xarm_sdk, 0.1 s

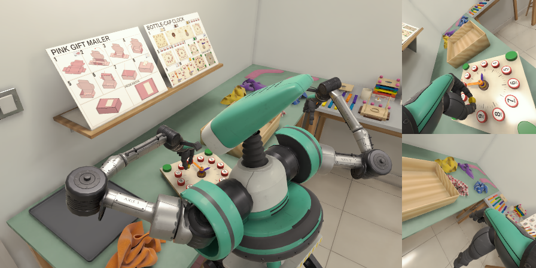R 224 -587 206, 1 2 -100, 65 -76 -1, 96, tips 15 -12 123, 21 106 124, 4 106 125, -13 107 122, -28 104 102. L 415 -13 121, -1 2 -100, -37 93 2, 5, tips 15 -32 124, 16 -60 126, 7 -45 63, -10 -43 56, -22 -42 51. Base. Camera -239 528 824, 61 -57 -55, -68 -73 1
right.set_servo_cartesian([223.5, -587.4, 206.0, -179.6, -1.0, 40.5])
right.set_gripper_position(850)
right.move_thumb(15.0, -12.0, 123.1)
right.move_index(21.1, 105.7, 124.2)
right.move_middle(4.0, 106.3, 125.3)
right.move_ring(-12.5, 106.7, 121.6)
right.move_little(-28.1, 104.4, 102.2)
left.set_servo_cartesian([415.1, -12.8, 121.0, 178.9, -0.2, -158.4])
left.set_gripper_position(46)
left.move_thumb(15.4, -32.2, 124.4)
left.move_index(15.5, -59.8, 125.6)
left.move_middle(6.6, -44.9, 63.0)
left.move_ring(-10.4, -42.6, 56.0)
left.move_little(-22.1, -42.1, 51.1)
base.move(0.0, 0.0, 0.0)

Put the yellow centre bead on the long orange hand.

right.set_servo_cartesian([223.4, -587.4, 206.5, -179.6, -1.1, 40.5])
right.move_thumb(14.9, -12.0, 123.1)
left.set_servo_cartesian([408.5, -57.3, 119.2, 179.1, -0.1, -156.4])
left.set_gripper_position(0)
left.move_thumb(16.3, -40.6, 122.3)
left.move_index(17.1, -51.7, 123.2)
left.move_middle(6.5, -44.4, 63.2)
left.move_ring(-10.6, -42.9, 55.7)
left.move_little(-21.7, -42.1, 51.2)
